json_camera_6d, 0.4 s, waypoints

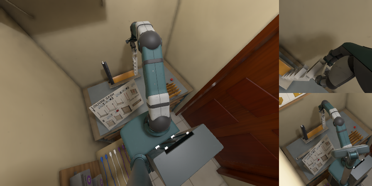R -47 -407 875, 19 55 82, -41 -71 57, 28, tips 15 25 124, 23 67 125, 6 68 125. Base. Camera 1695, 0 -51 -86
{"arm": {"position": [-0.047, -0.407, 0.875], "rotation": [-0.891, 0.445, -0.094, -0.414, -0.708, 0.572], "gripper": 0.028, "thumb": [0.015, 0.025, 0.124], "index": [0.023, 0.067, 0.125], "middle": [0.006, 0.068, 0.125]}, "base": [0.000, 0.000, 0.000]}

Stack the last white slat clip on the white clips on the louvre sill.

{"arm": {"position": [-0.046, -0.391, 0.901], "rotation": [-0.874, 0.482, -0.067, -0.445, -0.734, 0.513], "gripper": 0.013, "thumb": [0.016, 0.038, 0.121], "index": [0.023, 0.061, 0.123], "middle": [0.006, 0.061, 0.123]}, "base": [0.000, 0.000, 0.000]}
